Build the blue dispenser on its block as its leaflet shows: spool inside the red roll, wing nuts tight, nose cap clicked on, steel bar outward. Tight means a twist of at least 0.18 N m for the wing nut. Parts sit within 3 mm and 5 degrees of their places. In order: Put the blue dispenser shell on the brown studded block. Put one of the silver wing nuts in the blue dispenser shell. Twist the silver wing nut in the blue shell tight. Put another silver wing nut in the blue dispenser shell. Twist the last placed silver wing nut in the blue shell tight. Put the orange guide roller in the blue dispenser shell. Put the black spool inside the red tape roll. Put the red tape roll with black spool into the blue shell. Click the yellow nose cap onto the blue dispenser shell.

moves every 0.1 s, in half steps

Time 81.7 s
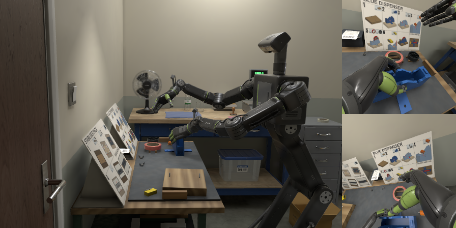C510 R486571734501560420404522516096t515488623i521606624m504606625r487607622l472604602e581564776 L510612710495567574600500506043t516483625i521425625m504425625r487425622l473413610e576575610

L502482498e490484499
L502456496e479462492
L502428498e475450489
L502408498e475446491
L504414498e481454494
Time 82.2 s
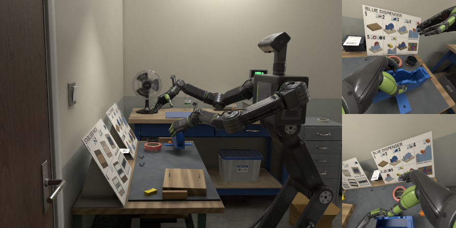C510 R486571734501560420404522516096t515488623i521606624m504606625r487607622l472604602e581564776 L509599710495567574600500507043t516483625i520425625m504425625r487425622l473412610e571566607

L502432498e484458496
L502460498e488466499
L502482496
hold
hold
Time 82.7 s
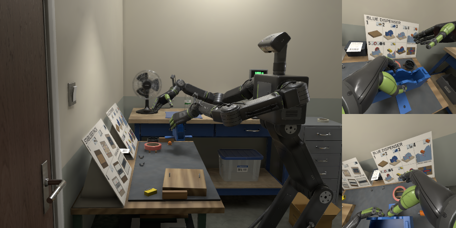C510 R486571734501560420404522516096t515488623i521606624m504606625r487607622l472604602e581564776 L509590710495567574600500507043t516483625i520425625m504425625r487425622l473412609e569559606

hold
B501498499
Lt500468491l499499500 B503491498
L502496500 B507482496
B510473494
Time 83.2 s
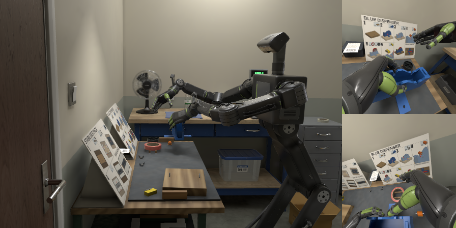C510 R484571739500561420404522517096t515488623i521606624m504606625r487607622l472604602e580564780 L508589715496567574600500506043t515483625i520425625m504425625r487425622l472411609e566559610

B513465491
B516458490
B518452488
B518449488
B519448487
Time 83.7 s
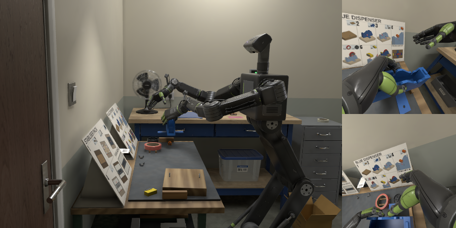C510 R474572771497560420405522521096t515488623i521606624m504606625r487607622l472604602e572564804 L496590746499567574600500502043t515483625i520425625m504425625r487425622l472411609e552559636

B519448487
B519449487
B518452489
B516457490
B513464491
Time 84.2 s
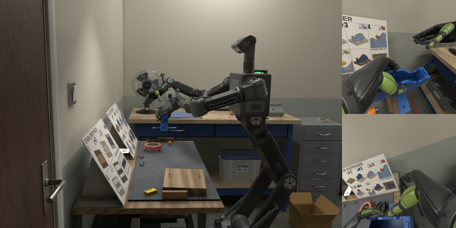C510 R465572803493560420406522525096t515488623i521606624m504606625r487607622l472604602e565564833 L486590777502567574600500497043t515483625i520425625m504425625r487425622l472411609e537559664

B511471493
B508480495
B504490498
hold
hold
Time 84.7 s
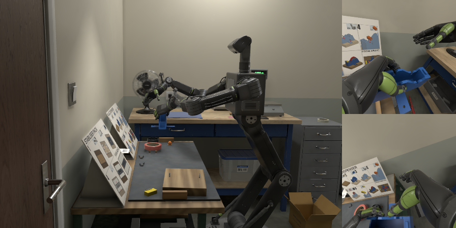C510 R463571811492560421406522526096t515488623i521606624m504606625r487607622l472604602e563564843 L484590784503567574600500496043t515483625i520425625m504425625r487425622l472411609e532559674

hold
hold
hold
hold
hold
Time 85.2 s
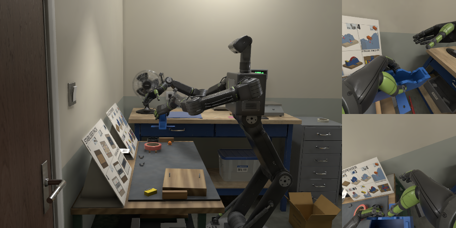C510 R463572811492560420406522526096t515488623i521606624m504606625r487607622l472604602e563564842 L484590785503567574600500496043t515483625i520425625m504425625r487425622l472411609e532559675

hold
hold
Lt500468491m501509498l501500500
Le504512508
Le510528510
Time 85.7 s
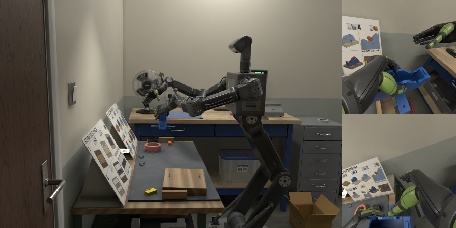C510 R463571811492560421406522526096t515488623i521606624m504606625r487607622l472604602e563564842 L484590785503567574600500496043t515483624i520425625m504425625r487425622l472411609e532560675

Le516540512
Le520544514
L506496492502498500500e518538510
L508496470502488500500e508520486
L512498446500478500500e504512466
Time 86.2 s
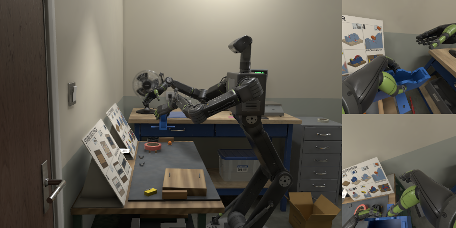C510 R463571811492560421406522526096t515488623i521606624m504606625r487607622l472604602e563564842 L485590780498567574600500503043t515483624i520425625m504425625r487425622l472411609e536570674

L517496428500470500500e508518458
L521496420500466500500e514526458
L521496416500462500500e518528460
L521496418500462500500e518524466
L519496418500464500500e518520468
